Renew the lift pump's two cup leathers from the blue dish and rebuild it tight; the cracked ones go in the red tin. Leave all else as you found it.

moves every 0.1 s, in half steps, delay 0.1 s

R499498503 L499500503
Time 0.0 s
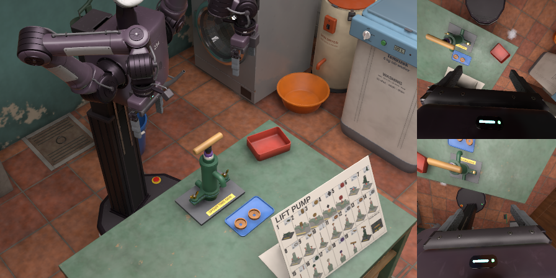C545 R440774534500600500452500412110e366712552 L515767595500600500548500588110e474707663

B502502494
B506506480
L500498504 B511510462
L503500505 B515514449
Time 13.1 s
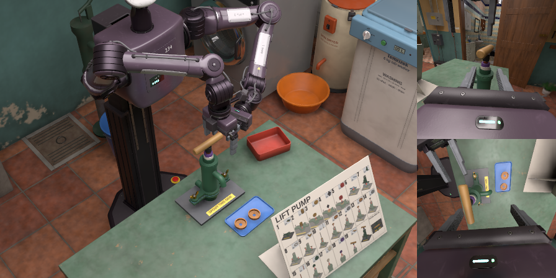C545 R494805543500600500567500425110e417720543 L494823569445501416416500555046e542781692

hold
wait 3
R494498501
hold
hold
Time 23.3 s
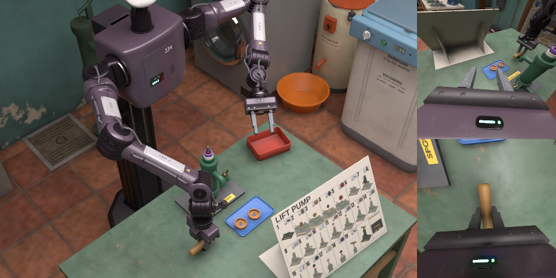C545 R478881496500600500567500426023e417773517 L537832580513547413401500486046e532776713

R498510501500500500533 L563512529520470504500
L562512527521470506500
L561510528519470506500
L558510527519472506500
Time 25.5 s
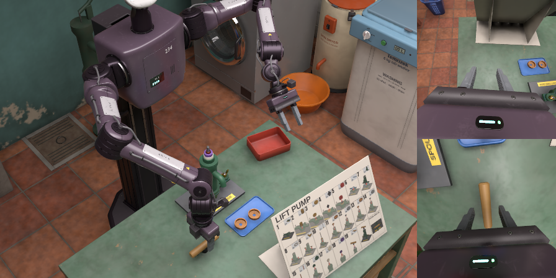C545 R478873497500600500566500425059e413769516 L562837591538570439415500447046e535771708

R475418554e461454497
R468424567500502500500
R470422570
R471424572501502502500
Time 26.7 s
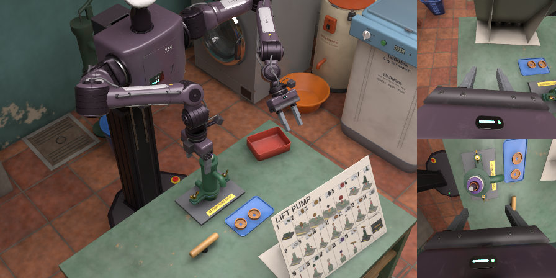C545 R478824544500600499563499422086e407735527 L562837591538570439415500447046e536771708

R529458550e536472529
R518474531e526488516
R508484516
R504492507
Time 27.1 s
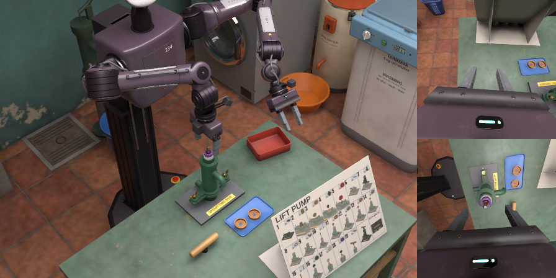C545 R483817552500600499562500422086e413730531 L562837591538570439415500447046e536771708

R500496504
hold
hold
hold
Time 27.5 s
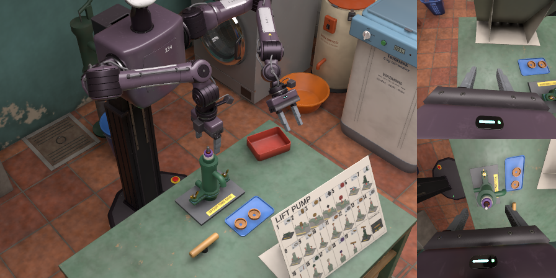C545 R483817553500600500562500422086e413730531 L562837591538570439415500447046e536771708

hold
hold
hold
R496500497
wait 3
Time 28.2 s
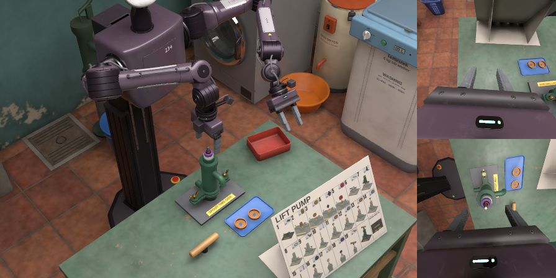C545 R483817553500600500562500422086e413730531 L562837591538570439415500447046e536771708

R496524500500502500500
R495552498
R496570497
R497574499e522530487
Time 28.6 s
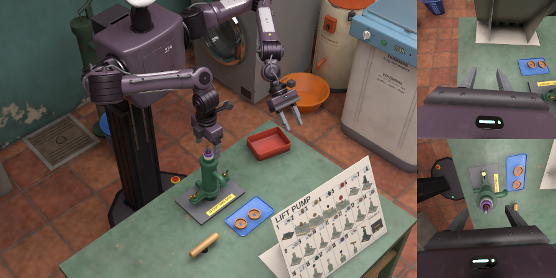C545 R483827552500600500562500421086e415735529 L562837591538570439415500447046e536771708

R496562502
R496542502
R496524500
R497512499
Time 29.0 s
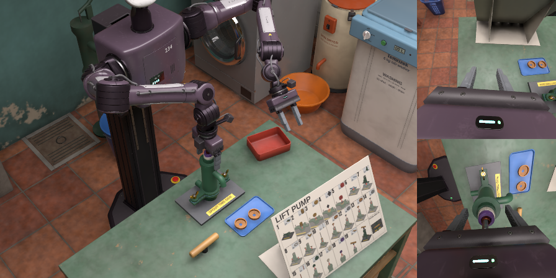C545 R483837552500600500562500421086e419739527 L562837591538570439415500447046e536771708

hold
hold
R498498501500500500463
hold
R496500500
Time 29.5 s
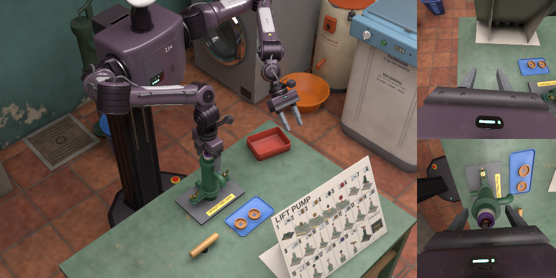C545 R483838552500600500562500421086e419740527 L562837591538570439415500447046e536771708

R496500500
hold
hold
hold
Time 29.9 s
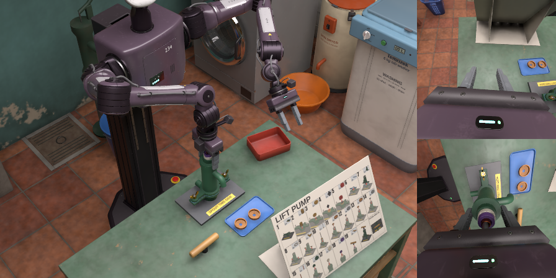C545 R483838552500600500562500421065e419740527 L562837591538570439415500447046e536771708

hold
R497498499502470499500
R497498499502438499500
R497498499500418500500e504480513
R496498500500406500500
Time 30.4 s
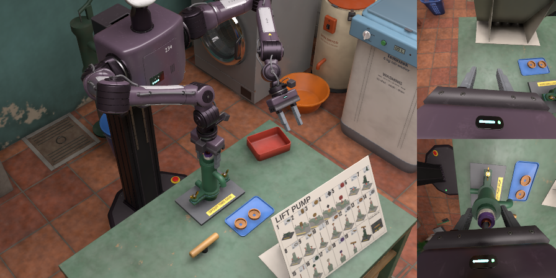C545 R483838552500600500587500451065e419737528 L562837591538570439415500447046e536771708

R496498500500402500500
R496498500500402500500e506480517
R494498501500402500500
R494498501500402500500
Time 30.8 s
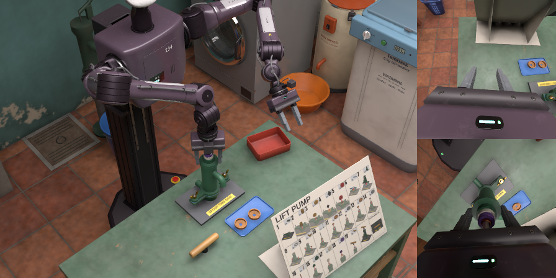C545 R484838552500600500597500524065e419733532 L562837591538570439415500447046e536771708

R494498501500402500500e504498505
R494498501500404500500
R491498500500404500500e504504498
R491498500500402500500e504502498
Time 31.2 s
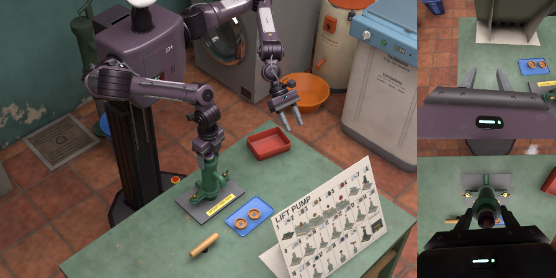C545 R484838552500600500555500584065e419732532 L562837591538570439415500447046e536771708

R491498500500402500500e504502500
R490498498500402500500e503502501
R490498498498402501500e504500503
R490498498498404501500e504504500
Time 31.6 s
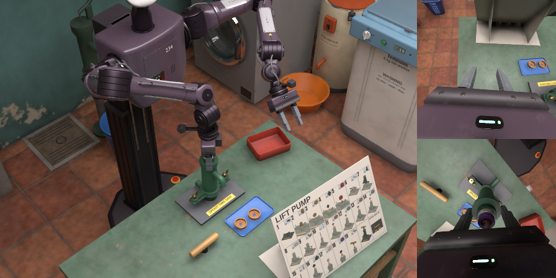C545 R484838553500600500482500598065e419732532 L562837591538570439415500447046e536771708

R491498495498404501500
R491498495498402501500e506498504
R491498495498402501500e505502502
R490498494498404501500e504498505
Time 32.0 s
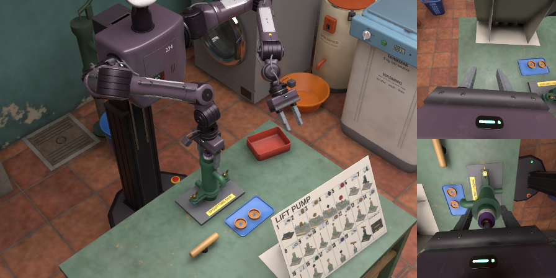C545 R484838553500600501419500559065e419732533 L562837591538570439415500447046e536771708

R492498493498404501500e504502500
R492498493498406501500
R492498493497416499500
R494498492497430499511
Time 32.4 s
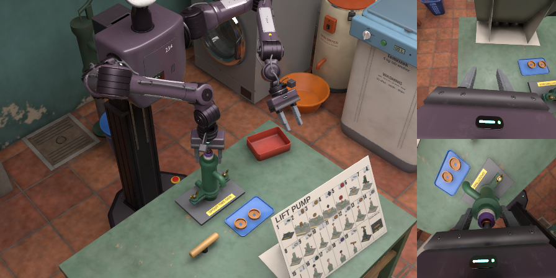C545 R484838553500600501400500493065e419731534 L562837591538570439415500447046e536771708

R495498494497458499500
R495498494497482499500
hold
hold
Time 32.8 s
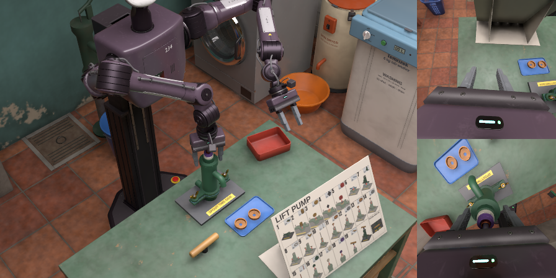C545 R483838552500600500404500472076e419729535 L562837591538570439415500447046e536771707

hold
hold
hold
R497500499
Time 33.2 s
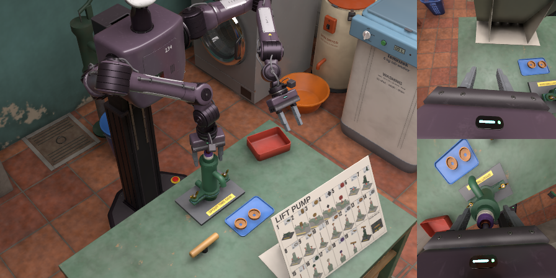C545 R483838552500600500404500472076e420729535 L562837591538570439415500447046e536771708

hold
hold
hold
R498498501500532500500
R498498501500566500500
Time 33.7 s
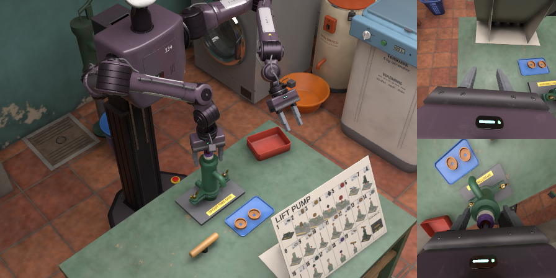C545 R483838552500600500402500482076e420730534 L562837591538570439415500447046e536771708

R496500500500586500500
R495500498500598500500
R496500500500604500500e499520485
R498498501499604498500
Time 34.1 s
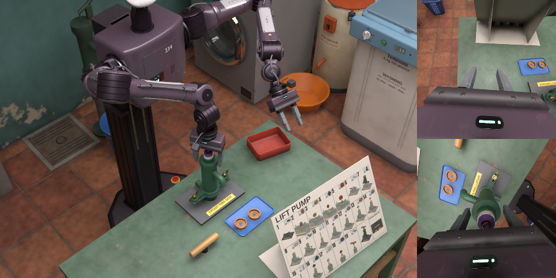C545 R483838552499600500415499552076e419734531 L562837591538570439415500447046e536771708

R498498501499606498500
R497498499500606500500
R496500500500604500500e503520488
R498500501499604498500
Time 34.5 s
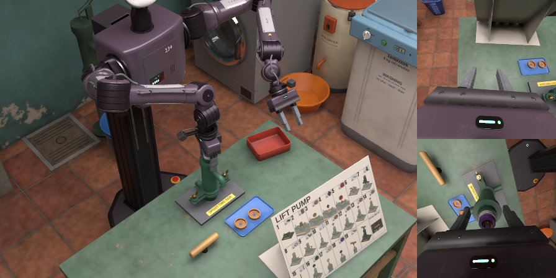C545 R483838552499600500479500598076e419739527 L562837591538570439415500447046e536771708

R498500501499606498500
R496500500500606500500e502520490
R496498500500604500500
R496498502500604500500
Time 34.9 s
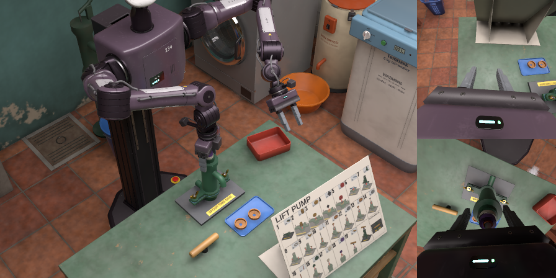C545 R483838552500600500556500583076e419744525 L562837591538570439415500447046e536771708

R498500501500604500500e504506498
R497500499500606500500e502494504
R497498499499606498500
R496498502499606498500e501496502
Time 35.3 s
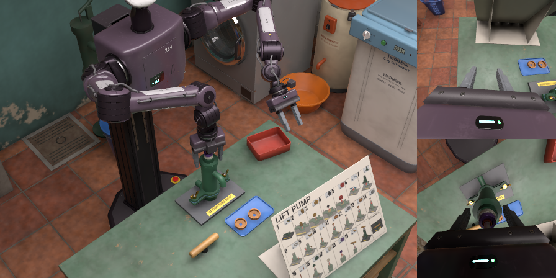C545 R483838552500600500599500516076e418745524 L562837591538570439415500447046e536771708

R496500500500606500500
R497498499500604500500e504508498
R497500499500604500500e504496503
R498498501500604500500e504494503
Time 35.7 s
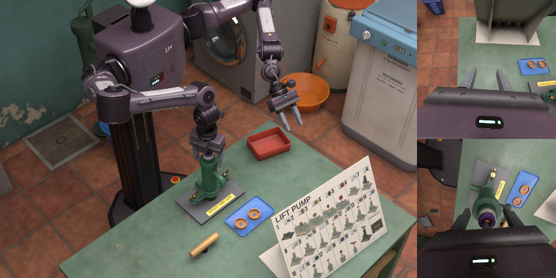C545 R483838552500600500580500440076e418744525 L562837591538570439415500447046e536771708

R496498502500606500500
R496500500500604500500e500500500
R497500499500592500500e502492504
R498498501500574500473
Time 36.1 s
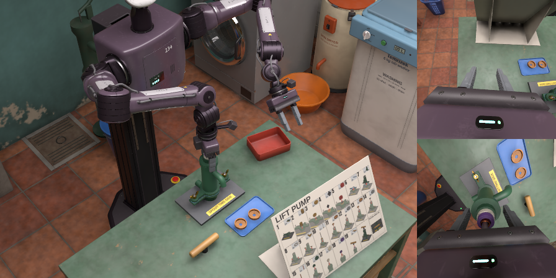C545 R483838552500600500515500401076e419744525 L562837591538570439415500447046e536771708

R496498502500546500500
R497498499499520498500
R497500499
hold
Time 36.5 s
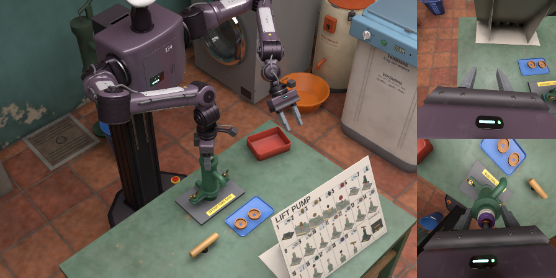C545 R483838553500600500493500400065e418746524 L562837591538570439415500447046e536771708

R496500497500500500500
hold
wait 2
R496500497500468500500
R496500497500434500500e502486508
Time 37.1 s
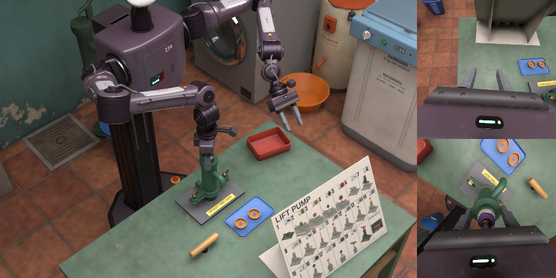C545 R483838553500600500502500400064e418745524 L562837591538570439415500447046e536771708

R496500497500412500500
R496500497500400500500
R496500497500394500500e503478512
R496500497500394500500
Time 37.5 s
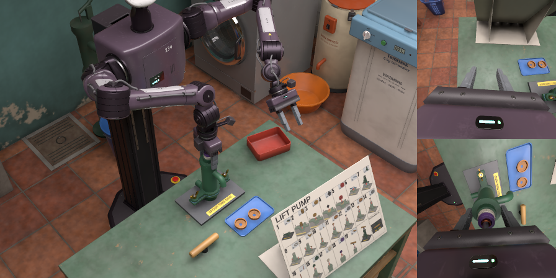C545 R483838553500600500568500427064e418741526 L562837591538570439415500447046e536771708

R495500498500394500500
R495500498500394500500e505478515
R495500498500394500500
R495500498498394501500
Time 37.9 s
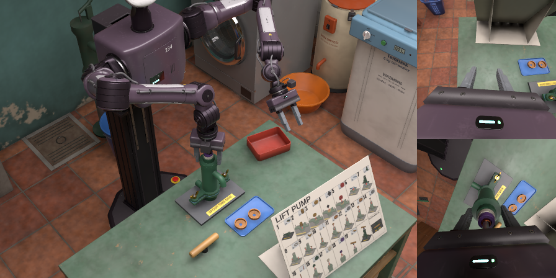C545 R484838552500600501600500499064e419736529 L562837591538570439415500447046e536771708

R495500498498394501500e507478519
R493500499500394500500
R493500499500394500500
R493500499500394500500e505494506
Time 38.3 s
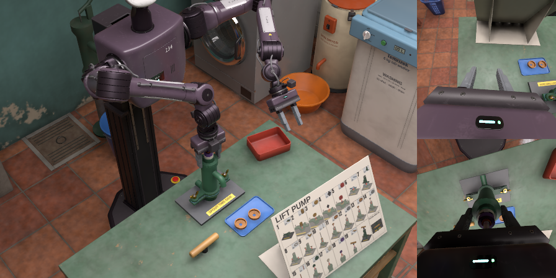C545 R484837553500600500570500571064e419732533 L562837591538570439415500447046e536771708

R493500499500394500500e505500502
R492500497500394500500e504506498
R492500497500394500500
R492500497500394500500e504502500
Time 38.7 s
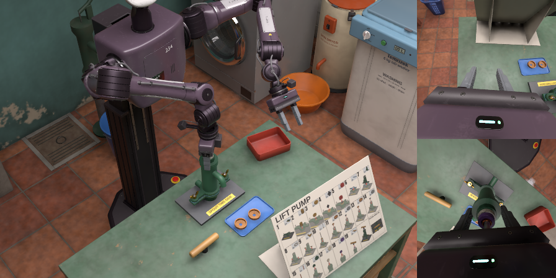C545 R484837553500600500496500600064e419731533 L562837591538570439415500447046e536771708

R492500497498396501500
R492500497498396501500e505502502
R491500495498394501500
R493500495498394501500e504504498
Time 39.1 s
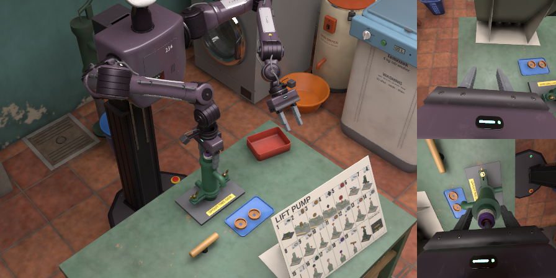C545 R484837553500600501425500566064e419731533 L562837591538570439415500447046e536771708

R493500495498396501500e505506497
R493500495498396501500
R493500495498408501500
R493500495498426501512
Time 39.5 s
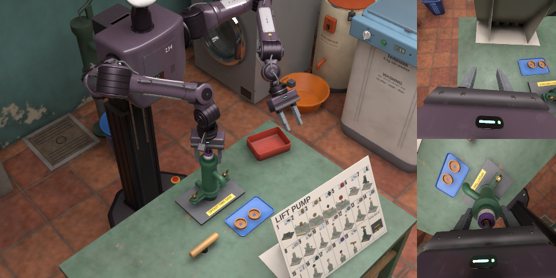C545 R484837553500600501400500496064e419730534 L562837591538570439415500447046e536771708

R495500494497454499500
R495500494497480499500
R495500494500494500500
R496500500500498500500
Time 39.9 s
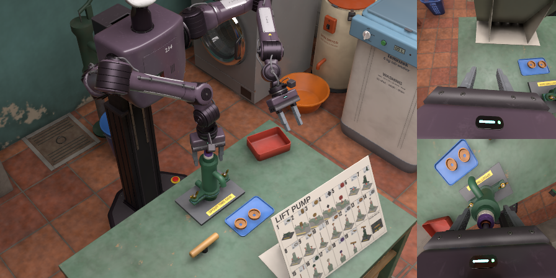C545 R483837552500600500403500475076e419729535 L562837591538570439415500447046e536771708

hold
R499498503
hold
hold
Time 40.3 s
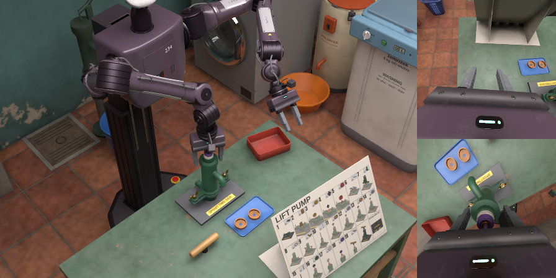C545 R483837552500600500403500474076e420729535 L562837591538570439415500447046e536771708

hold
R496500500500532500500
R496498500500564500500
R497498499499586498500
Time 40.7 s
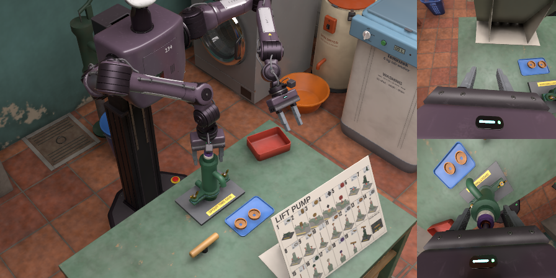C545 R483837552500600500400500498076e419730534 L562837591538570439415500447046e536771708

R498500501499598498500e501520484
R498500501500602500500
R496498502502604499500
R496498500500606500500
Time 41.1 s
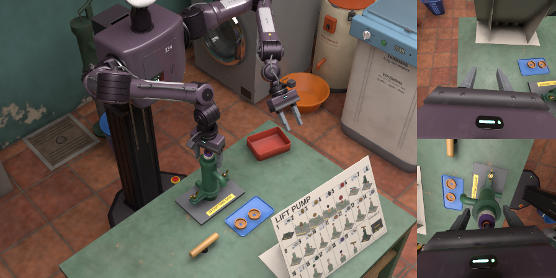C545 R483837552500600500428500569076e419735530 L562837591538570439415500447046e536771708

R497500499500606500500e504518489
R497500499499604498500
R498498501499604498500
R496500502500604500500
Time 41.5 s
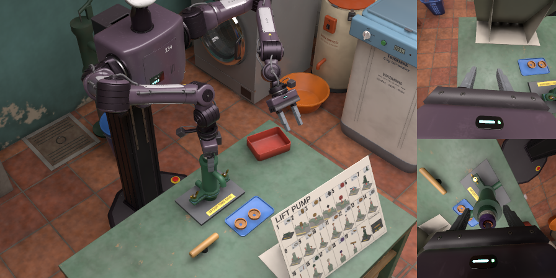C545 R483837552500600500500500600076e418740527 L562837591538570439415500447046e536771708

R496500500500604500500
R497498499500606500500e503516492
R497498499500606500500
R496500502500604500500e503512496
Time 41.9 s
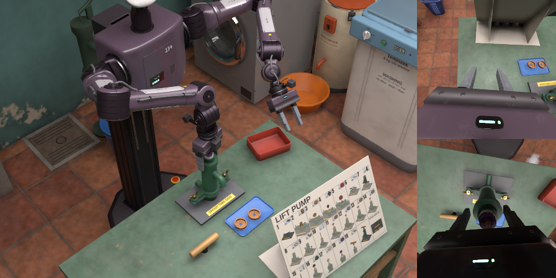C545 R483837552500600500573500568076e418744525 L562837591538570439415500447046e536771708

R496500502500604500500e504498503
R497498499500604500500
R496498500500604500500e504506498
R496500500500606500500e504496505
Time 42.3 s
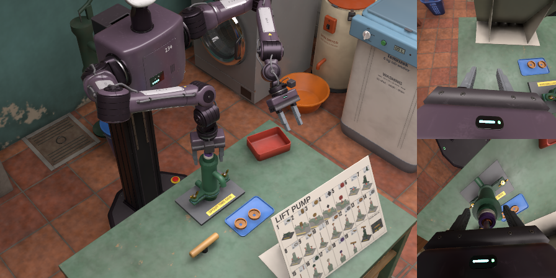C545 R483837552500600500600500495076e418745524 L562837591538570439415500447046e536771708

R498498501500604500500
R498498501500604500500e503500501
R497500499500606500500e504494505
R496500500500604500500
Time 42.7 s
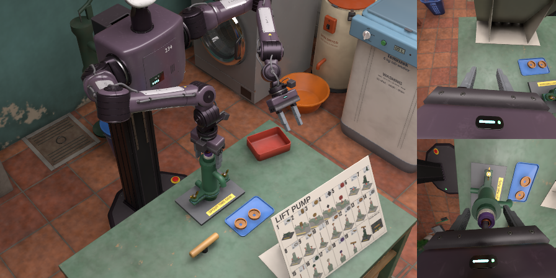C545 R483837552500600500565500424076e418744525 L562837591538570439415500447046e536771708

R496500500500602500500e502504499
R497498499500592500500e503492505
R498498501500574500472
R496500502500546500500
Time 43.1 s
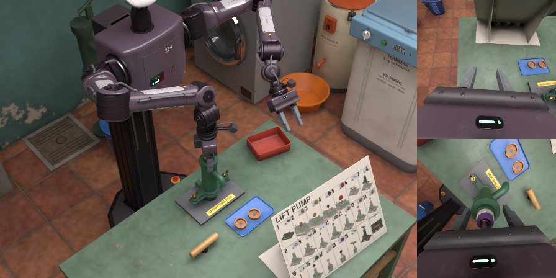C545 R483837552500600500502500400076e418744525 L562837591538570439415500447046e536771708

R496500500500520500500
R497498499
hold
hold
